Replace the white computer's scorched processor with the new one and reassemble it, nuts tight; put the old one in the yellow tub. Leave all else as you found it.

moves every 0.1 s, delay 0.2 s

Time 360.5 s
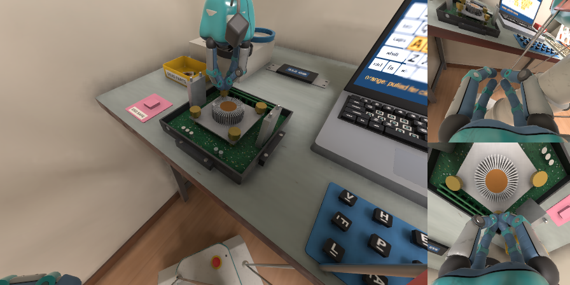C550 R505540322500600501435500576000t500493623i507500624m500505624r493500624e572460327 L468549243581527552541411481013t500514623i513500624m500487624r487500623e387515157 E479550

R500505499499560500500e500507500
R500506499499560500500m500492496e500507500
R500506499499560500500e500507500
R500506499499556500500e500507500
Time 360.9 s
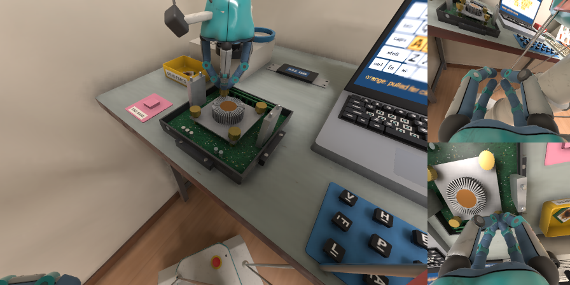C550 R505540322500600500519500598000t500493624i507500624m500506624r493500624e572461327 L468549243581527552541411481013t500514623i513500624m500487624r487500623e387515157 E479550

R500505499500535500500e499506500
R500505499500513500500e500504501
Ri493500496 Le498503501
Rm500492496
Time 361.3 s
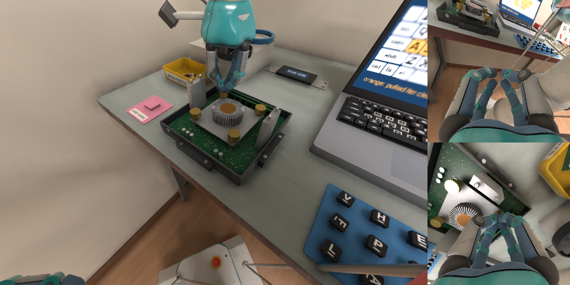C550 R505540322500600500574499568000t500493624i507500624m500506624r493500624e572462327 L468550243581527552541411481013t500514623i513500624m500487624r487500623e388515157 E479550

Rr507500496
hold
R499500499i493500496m500493496
R499496499499496500500
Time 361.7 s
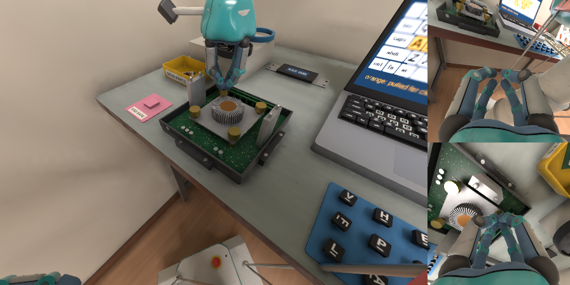C550 R505540322500600500574500567000t500493624i507500624m500506624r493500624e572461327 L468549243581527552541411481013t500514623i513500624m500487624r487500623e387515157 E479550

R499495499500476501500
R500496500500454501500i494500497
R501498500500443500500
R500499500501441500500
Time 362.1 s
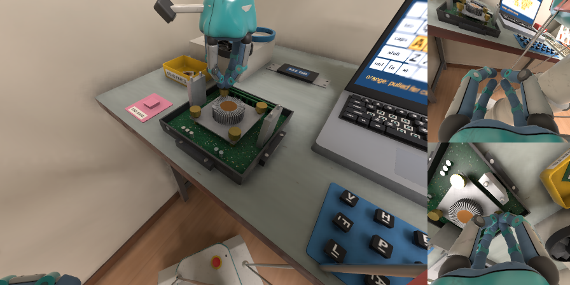C550 R505538322500600500555500583000t500493623i507500624m500506624r493500624e572460327 L468549243581527552541411481013t500514623i513500624m500487624r487500623e387515157 E479550

R500499499501440500500r506500496e498497500
R500499499500440500500m500493496
R500499499500441500500
R501499500500441500500e499499499
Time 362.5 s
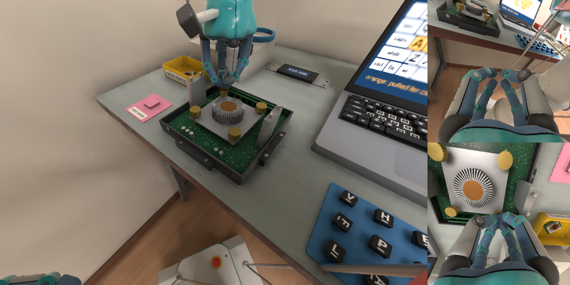C550 R505539322500600500469500595000t500493623i508500624m500506624r492500624e572460327 L468549243581527552541411481013t500514623i513500624m500487624r487500623e387515157 E479550

R501499500501440500500
R500498500501440500500t500504498r506500497
R500499499500441500500e498497500
R500499499500441500500
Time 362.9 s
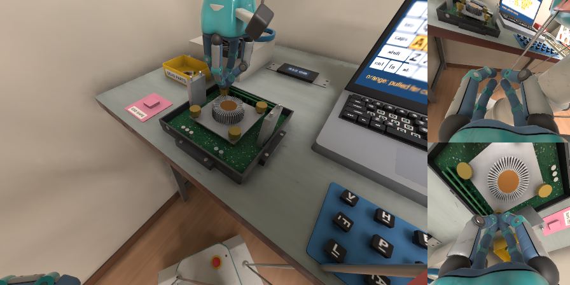C550 R505538322500600500407500536000t500493623i507500624m500506624r492500623e572459327 L468549243581527552541411481013t500514623i513500624m500487624r487500623e387515157 E479550

R500499500501441500500
R500499499501441500500i495500497
R500499499500440500500e500499500
R500499500500440500500m500494497
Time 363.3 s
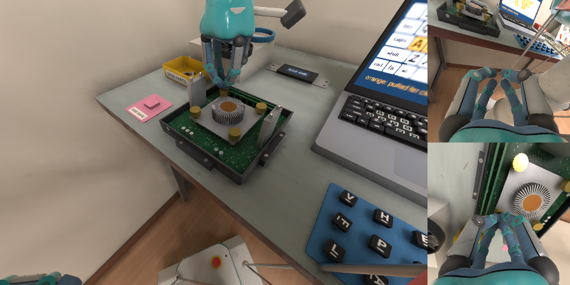C550 R505539322500600500413500450000t500493623i508500624m500506624r492500623e572459327 L468549243581527552541411481013t500514623i513500624m500487624r487500623e387515157 E479550

R500499500501441500500
R501499499501441500500i495500497e500498500
R501499499500440500500m500494496
R500499500500440500500
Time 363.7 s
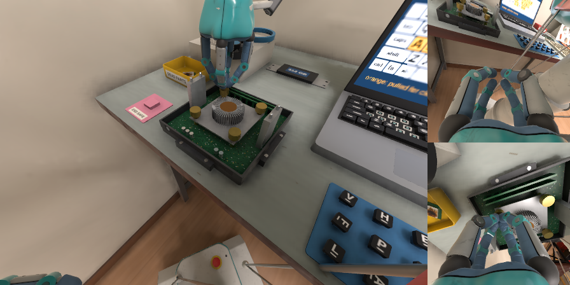C550 R505539322500600500485500401000t500493623i508500624m500506624r492500623e572459327 L468549243581527552541411481013t500514623i513500624m500487624r487500623e387515157 E479550

R500499500501441500500e499499500
R500498500501441500500i495500497r505500497
R500499499500441500500
R500500499500445500500m500494497e500500500
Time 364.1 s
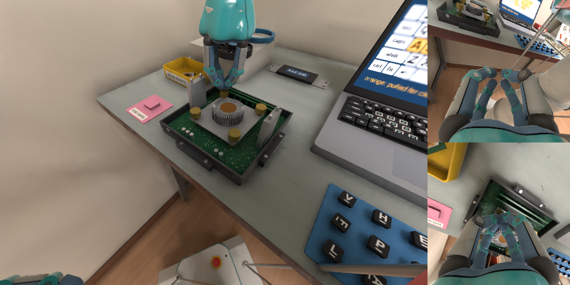C550 R505539322500600500568500427000t500493623i508500623m500506623r492500623e572459327 L468550243581527552541411481013t500514623i513500624m500487624r487500623e388515157 E479550

R501506500500465500500
R501511500500491500500
R500508499500523500500
R500508499500548500500i494500497r506500497e498506501
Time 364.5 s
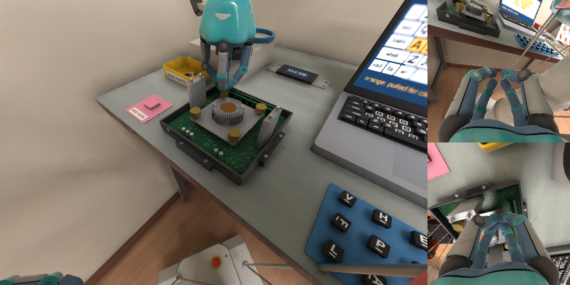C550 R505540322500600500598500482000t500493623i508500623m500506623r492500623e571459327 L468550243581527552541411481013t500514623i513500624m500487624r487500623e388515157 E479550

R500508499499558500500m500493497e498505501
R500508499499560500500r507500497e499506500
R500508499499561500500i493500497m500492497e499506501
R500508499499561500500
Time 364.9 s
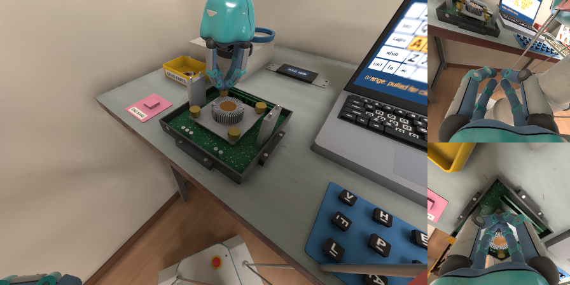C550 R505540322500600501565501424000t500493623i508500623m500506623r492500623e571458327 L468549243581527552541411481013t500514623i513500624m500487624r487500623e387515157 E479550

R499508499499560500500r507500497
R499508499499560500500i492500497r508500497
R499508499499561500500m500492497
R499508499499561501500t500505498e498508500
